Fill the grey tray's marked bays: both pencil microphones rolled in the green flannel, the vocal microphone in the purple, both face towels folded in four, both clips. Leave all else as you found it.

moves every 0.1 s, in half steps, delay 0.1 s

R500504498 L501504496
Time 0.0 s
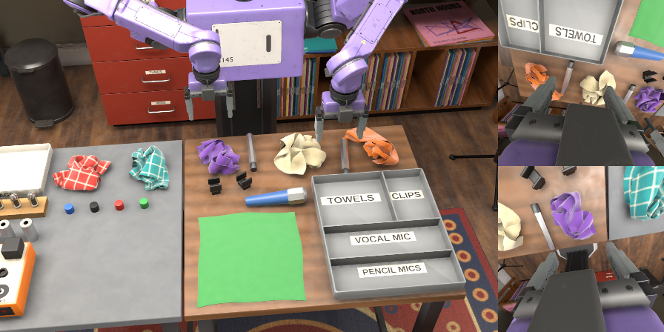C546 R468758549499600500400499492094e393682576 L551751520500600500400500492094e591680589

R501502498 L501502498 E490498
L499502496 E465492
E431484
E400477
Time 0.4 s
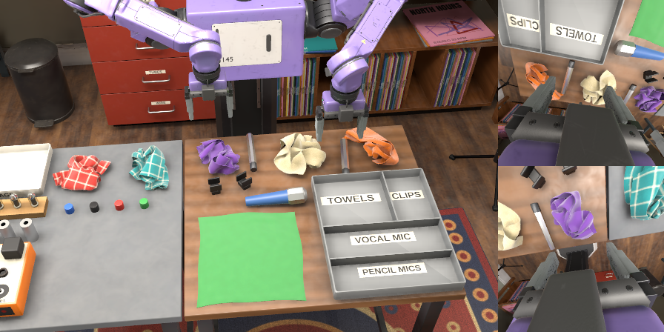C546 R468758549499600500400499492094e393682576 L552751520500600500400500492094e591680589

R500502498 E383474
E385474
E406479
E440486
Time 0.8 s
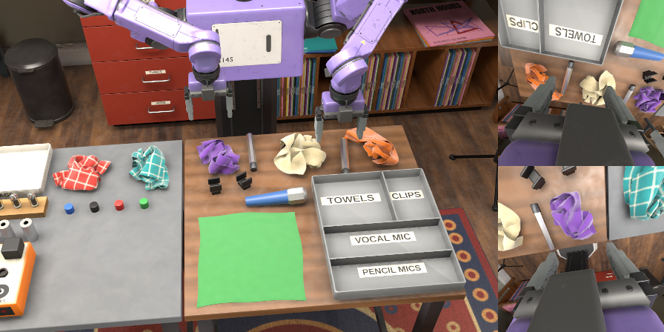C546 R468758549500600500400500492094e393682576 L551751520500600500400500492094e591680589

L501504497
hold
hold
L501502497
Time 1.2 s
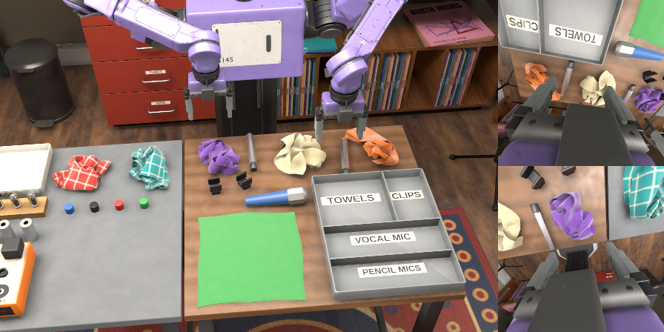C546 R468758549500600500400500492094e393682576 L551751520500600500400500492094e591680588

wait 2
E503501
E519505
E549512
E582520
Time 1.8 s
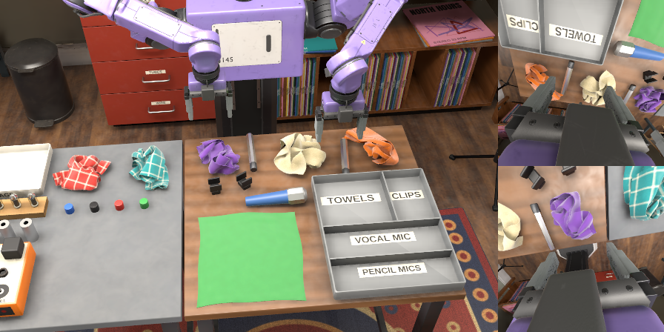C546 R468758549500600500400500492094e393682576 L551751520500600500400500492094e591680589

E604525
E606526
E586521
hold
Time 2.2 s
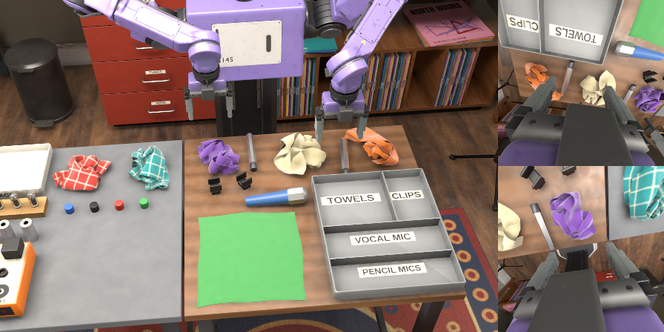C546 R468758549500600500400500492094e393682576 L552751520500600500400500492094e591680589

hold
hold
hold
hold
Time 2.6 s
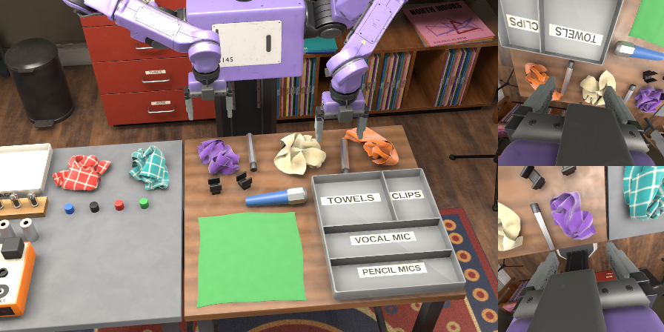C546 R468758549500600500400500492094e393682576 L552751520500600500400500492094e591680589

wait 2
R519506495500500500492 L503510505500502500495
R538508491500500500475 L506520513500504500483
R564514487 L515536526500506500500
R585518485502500500484e575482468 L523550539502508500485
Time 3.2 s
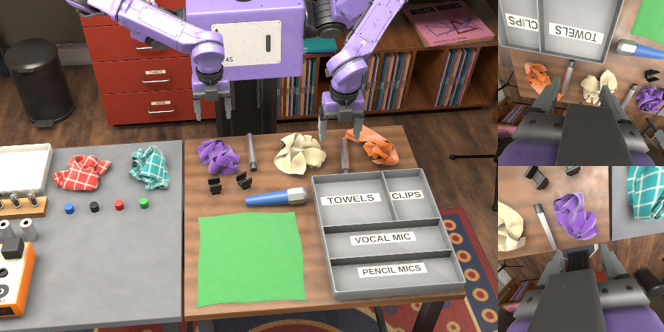C546 R471758548500600500400499492069e396681575 L552753521500600499400500493077e592680589

R597524483e586486461 L527560550502512500500
R597530483500500498491e586494463 L529566554502514500488
R585542481 L527564554500514500500
R567554483500500498496 L525562552500512500495
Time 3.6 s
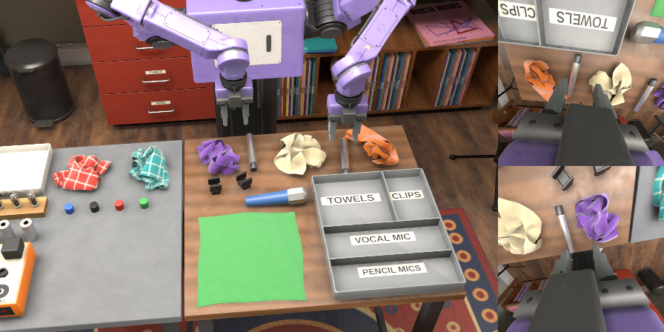C546 R487762546499600500400499492044e410679567 L557763530500600500400500500050e598683594

R549562484 L519548541500510500500
R534562486 L512536530e534518535
R519546491 L506522515
R509526495
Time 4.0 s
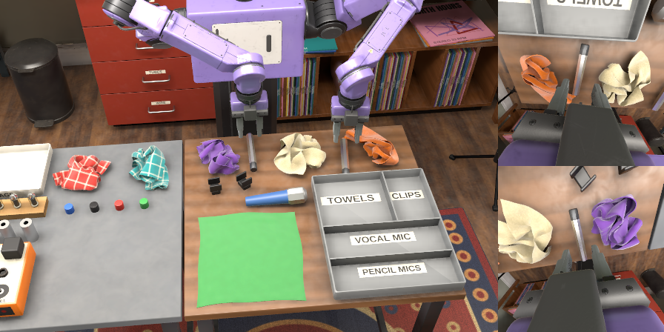C546 R495772544499600501400499492040e421682561 L560770537500600500400500505045e605687598

hold
R500504498
hold
hold
hold
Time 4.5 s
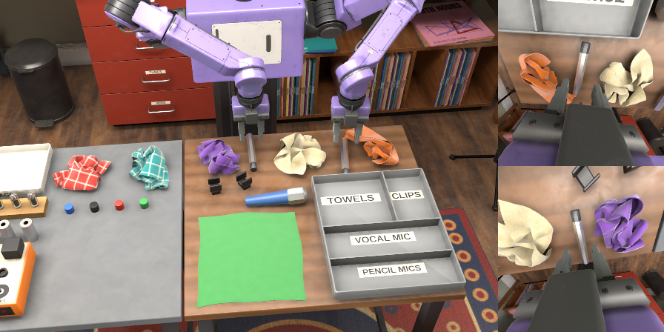C546 R496773543500600500400500492040e423683560 L560771538500600500400500505045e606688599

L501504496
R501504496 L501504494
R501504494 L503506492
hold
R503504496
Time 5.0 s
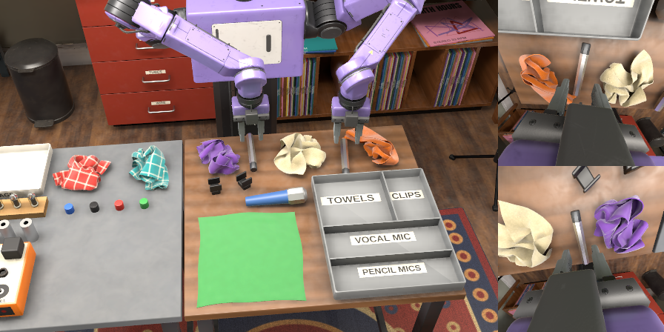C546 R496774543500600500400500492040e423683560 L560771537500600500400500505045e606688598

hold
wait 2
R500508498 L498510498
R500516498 L498518498
R498528498e498502500 L500532498
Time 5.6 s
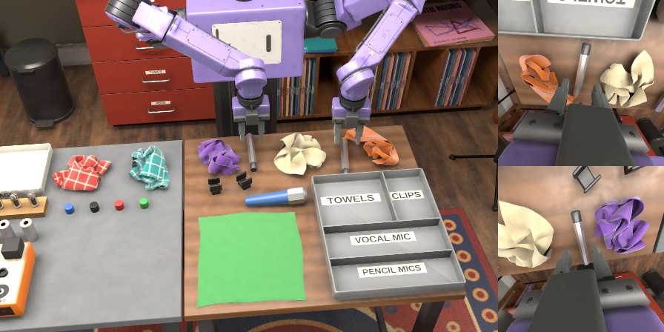C546 R496774543500600500400500492040e423683560 L560771537500600500400500505045e606688598

R500536498 L500542498
R498546498 L500552498
R500550500 L500558498
R498550500 L500558498
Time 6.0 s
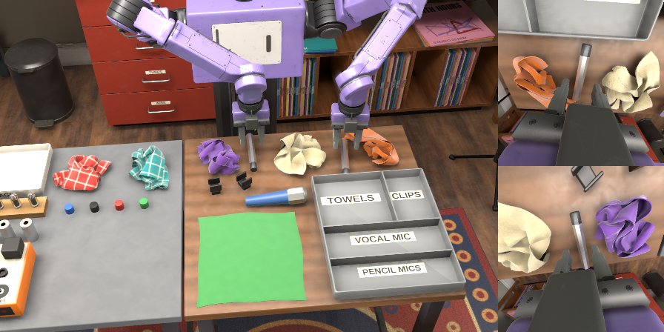C546 R496779543500600500400500492040e424685558 L560777537500600500400500505045e606690596

R500546500 L498554498
R498538498498498500500 L498544498e508510499
R500528498e502500498 L500532498e510508503
R500516498e498498502 L500520498
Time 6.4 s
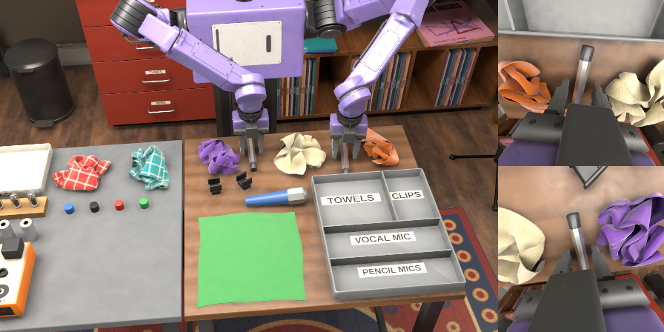C546 R495787543500600500400500492040e427687556 L560786537500600500400500505045e605692592

Re495494503
hold
hold
hold
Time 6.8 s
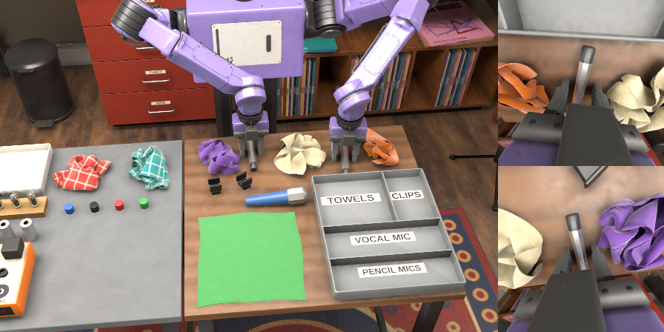C546 R495788543500600499400500491040e427688555 L560788538500600500400500505045e606693591

R500504498502500500497 L501502496502500500497
hold
R501502496500500500497 L501502496500500500497
R503502496500500500497
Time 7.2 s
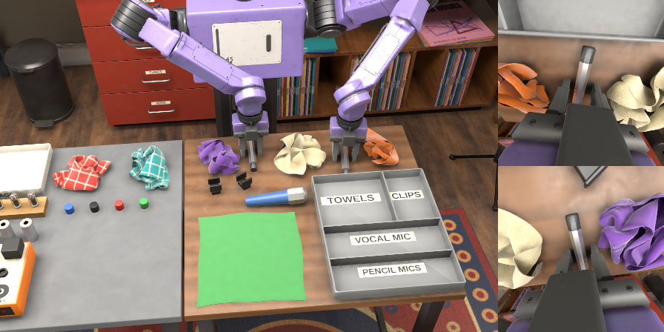C546 R495788544500600500400500491036e426689555 L560788537500600500400500505040e606693591

R502502498500500500497 L500504498500500500497
R502502498500500500497
R500502498500500498497 L501504496500500500497
R501502496500500498497
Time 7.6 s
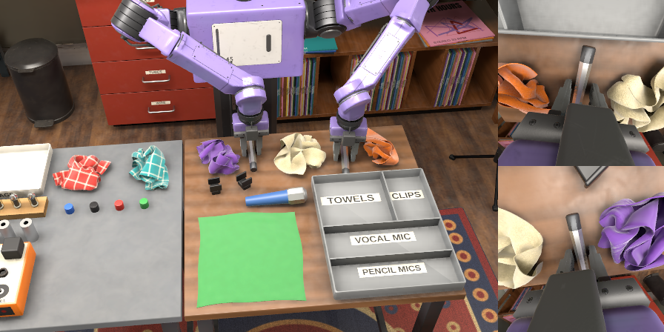C546 R495788544500600500400500491030e427689555 L560788538500600500400500505034e606693591

R500502498500500500497 L499502496500500500497
R500504498500500500497
R500504498500500500497 L500502498500500500497
R500504498500500500497
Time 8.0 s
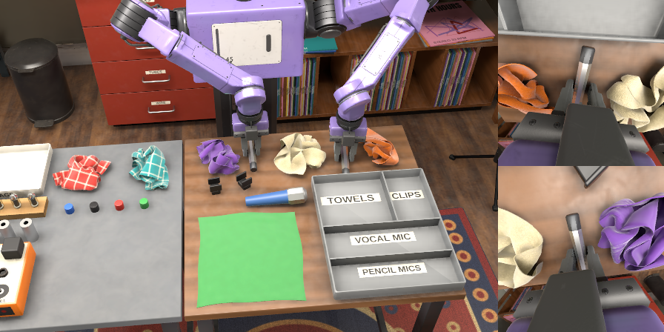C546 R495788544500600500400500491024e426688555 L560788537500600500400500505028e606693591

R500502498500500500497 L500504498500500500497
R500502498500500500497
R500502498500500500497 L501504496502500500497
R501502496500500500497
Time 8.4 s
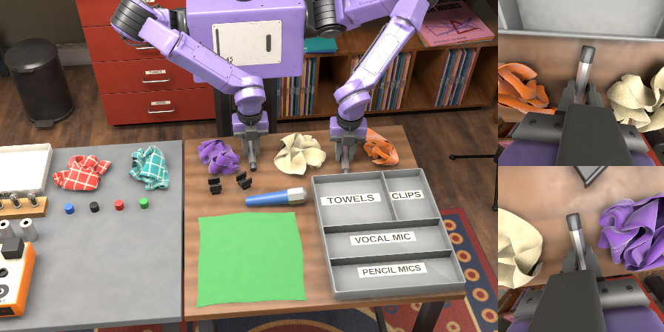C546 R495788544500600500400500491019e426688555 L560788538500600500400500505022e606693591

L501502496500500500497
R501502496500500500497
L498502498500500500497
R502502498
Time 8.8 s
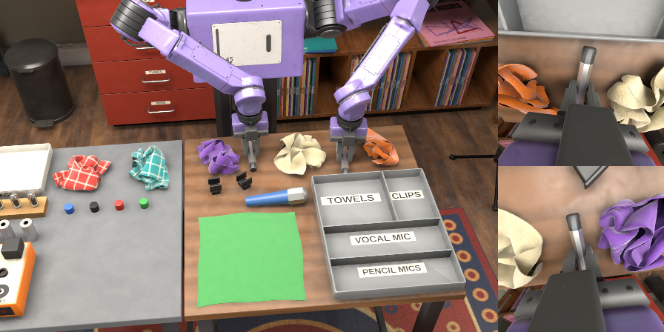C546 R495788543500600500400500491019e426688555 L560788537500600500400500505019e606693591

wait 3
R500480498 L501482496
R500458498502500500500 L503460496
R500436498 L503438496500498498500e508478547
R498430498 L501428496500500498500
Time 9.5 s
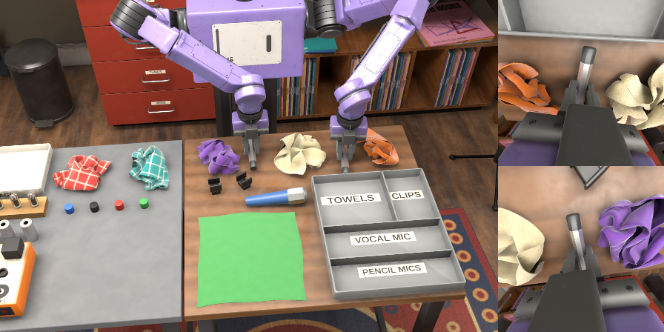C546 R495786543500600500400500491019e426687556 L560786537500600500400500505019e606692592

R491430491500494500500 L499430492500506498500
R482436483500488500500e460478525 L498436486500514500500
R471444474502480502500e451488520 L499444480500522500500
R464448467500476502500e447496517 L497448475500530500500
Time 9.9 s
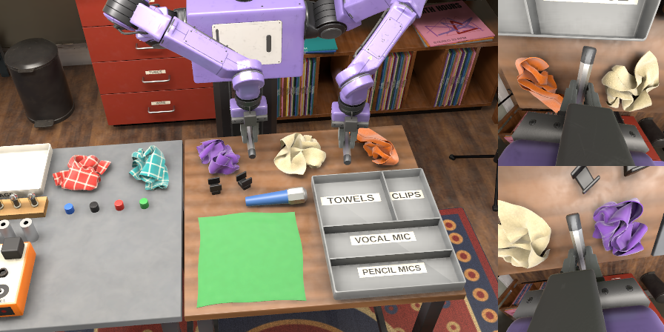C546 R494774543500600500401500489019e421683560 L560774537501600500400501508019e605689597

R458454464500472500500e445498519 L498454471500532500500
R458460464500472500500e447500517 L496460473500532500500
R466470471500478500500 L497470477500526500500
R475480476500484500500 L498480482500520500500
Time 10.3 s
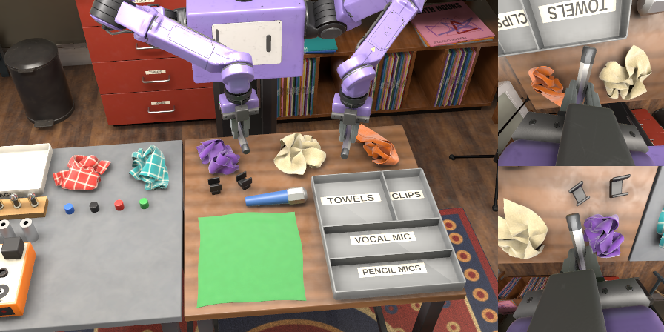C546 R487765537500600500404500474019e412684561 L560765533500600500403500525019e605688597

R486490486500490502500 L500490488
hold
hold
hold
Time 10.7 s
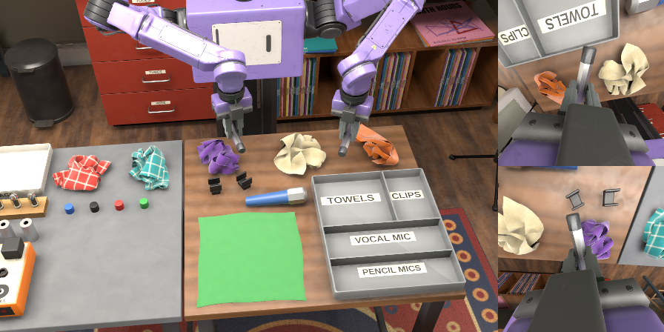C546 R484762535500600500406500466019e409685561 L560762531500600500406500534019e604688596

hold
hold
B502500500
B503500500
B505500500
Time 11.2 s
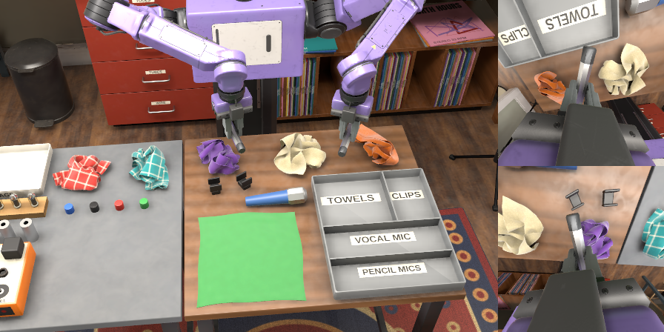C546 R484762535499600500406499466019e409685561 L560762531500600500406500534019e604688596

B506500500
B507500501
B508500502
B509500503
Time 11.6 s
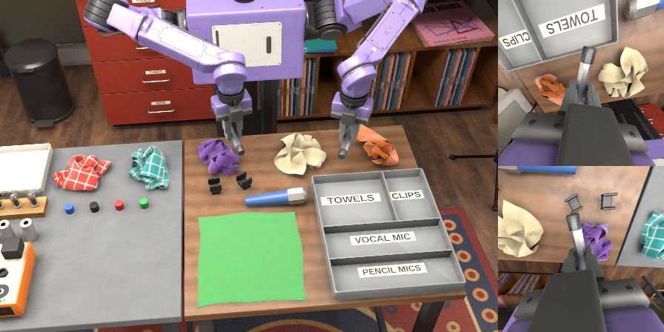C546 R484762533499600500406499467019e409685560 L559762529500600500406500534019e604688593

B509500503
B509500502
B509500501
B509500500
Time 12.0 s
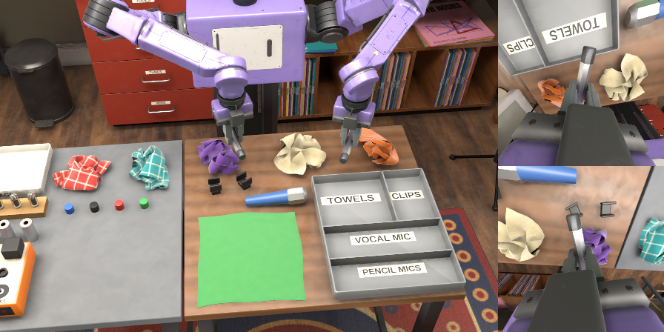C546 R484762529499600500406499466019e410685555 L560762525500600500406500534019e605688590

B509500499
B510500499
B510500499
B510500499
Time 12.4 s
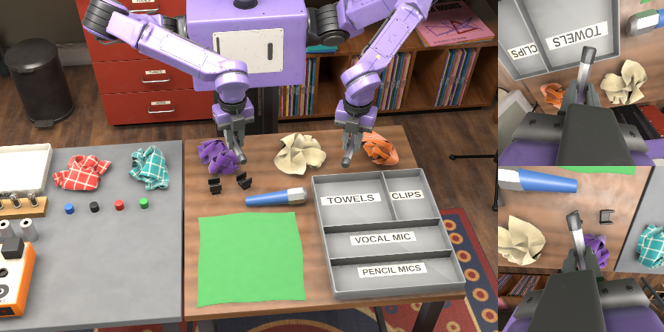C546 R485762524499600500406499466019e410685551 L561762520500600500406500534019e605688585

B510500499
B510500499
B509500499
B509500500
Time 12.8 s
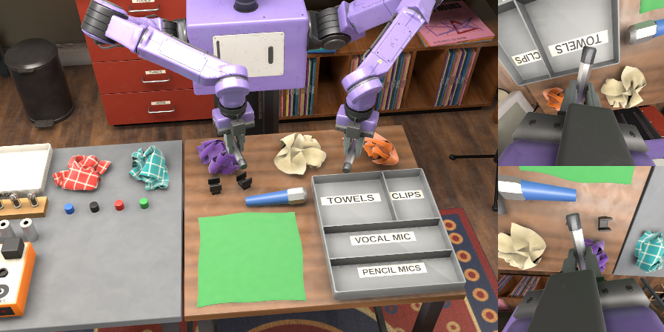C546 R485762520499600500406499466019e411685546 L561762516500600500406500534019e606688581

B508500500
B507500500
B506500500
R500502498 L500502498 B505500500
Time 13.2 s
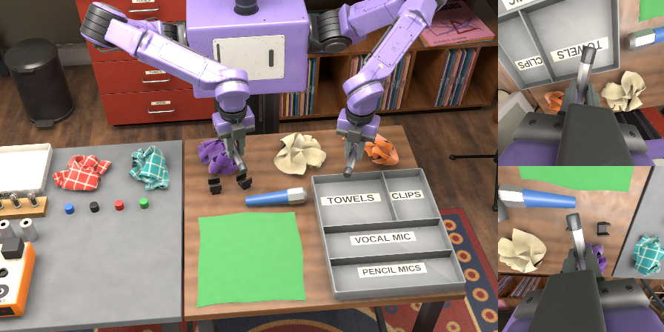C546 R485762517499600500406499466019e411685543 L561762513500600500406500534019e606688578

B504500500
hold
hold
hold
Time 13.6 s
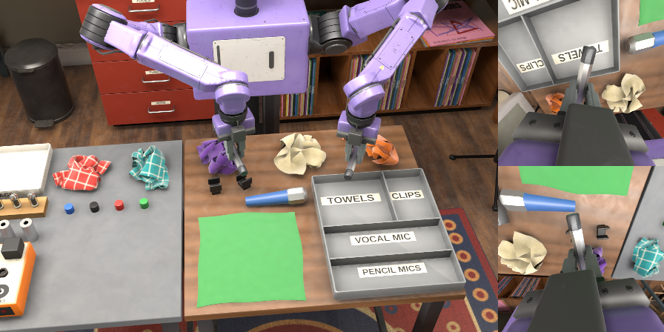C546 R486762514499600500406499466019e411685541 L561762511500600500406500534019e606688576

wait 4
R500502498
hold
hold
hold
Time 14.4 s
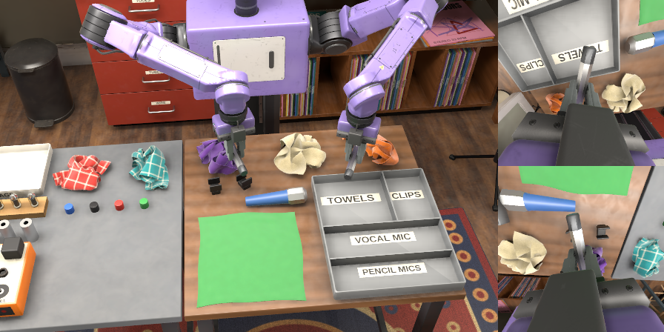C546 R486762515499600500406499466019e411685541 L561762511500600500406500534019e606688576

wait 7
R501502494500498500500 L499502496500502500500
R501502490500496500500 L499502492500504500500
R503504480500490500500 L500502488500506500500
R504504472500486500500 L498504484500508500500
R505504462500480500500 L497504479500512500500
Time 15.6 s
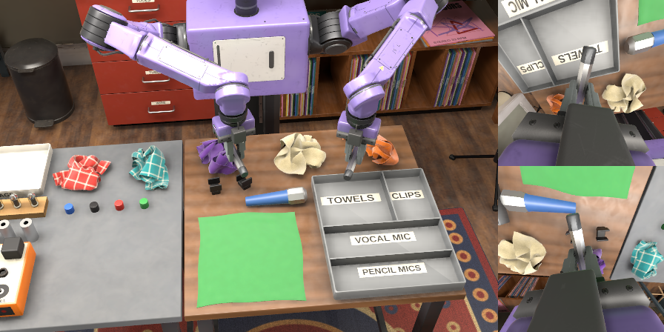C546 R486762513499600500407499463019e411686541 L561762510500600499407500536019e606688575

R506504456500476500500 L497504475500516500500
R507504448500472500500 L498504471500520500500
R509504445500470500500e504520482 L496504467500520500500
R510504439500466500500 L497504465500522500500
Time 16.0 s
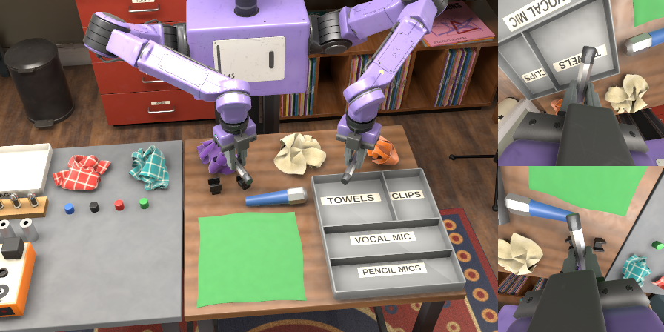C546 R487763506499600500413499450019e413688538 L561762506500600499411500545019e605688573

R511506437500464500500 L495504463500524500500
R509506433500462500500 L495504461500526500500
R511506433500462498500 L495504461500526500500
R511506431500460498500 L495504461500526500500
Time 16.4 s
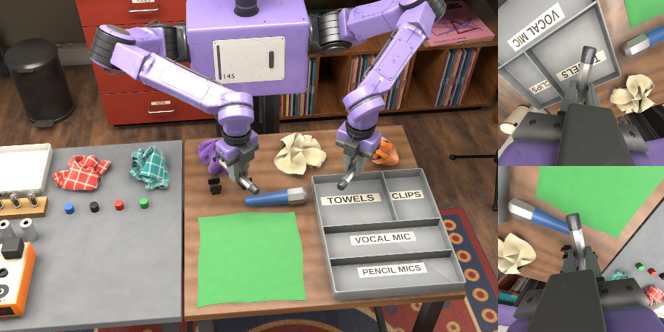C546 R488763496499600500426500433019e416694533 L560763500500600500418500557019e603690568

R511508431500460500500e517528480 L493504461500528500500
R511508433498460500500 L493504463500528500500
R511508435498462500500 L493504463500526500500e498512488
R510508439498462500500 L493504465500524500500
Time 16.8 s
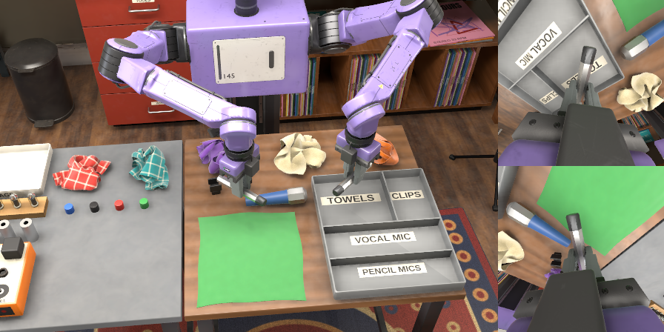C546 R490764484500600500444500417019e421700528 L559763494500600500428500570019e600692563

R510508443500462500500 L492506467500524500500
R512512443500462500500 L490504468500524500500
R512518443500460500500 L488504468500524500500
R512524439498456500500 L486504468500524500500
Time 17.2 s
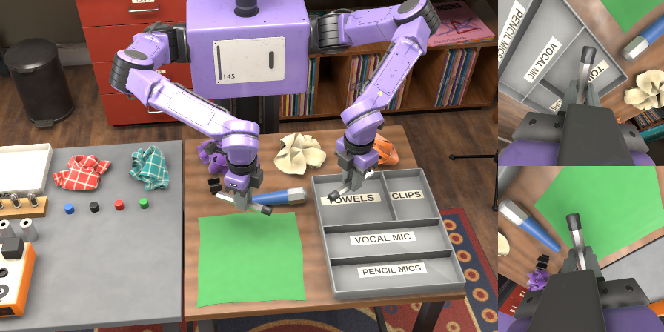C546 R492765475500600500463500407019e426706525 L557764489500600500439500579019e598694559

R514528439498454500500 L484506468500524500500
R514534439498454500500 L482506469500526500500
R514538443500456500500 L480506469500526500500
R513542449500462500500 L482506471500524500500
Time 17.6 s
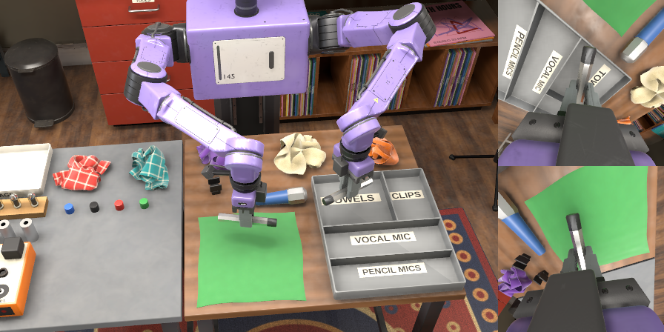C546 R494770466500600500489500401019e434713523 L555764484500600500451500587019e595696554

R510546455500468500500 L481506473500524500500
R509552467498478500500e509528495 L483504476500524500500
R505558476e497524494 L487502480500524502500
R504566484e487522494 L488502482500522502500
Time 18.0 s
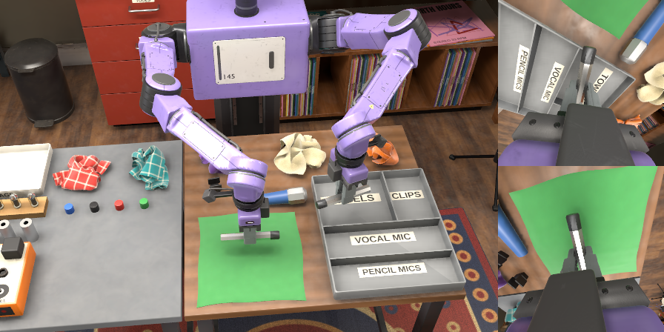C546 R495778460500600500507500400019e442721522 L552765480500600500464500593019e592698550

R504566488 L492502487500518500500
R503550492 L493502489500512500500
hold
R501510494500498500500 L499502496
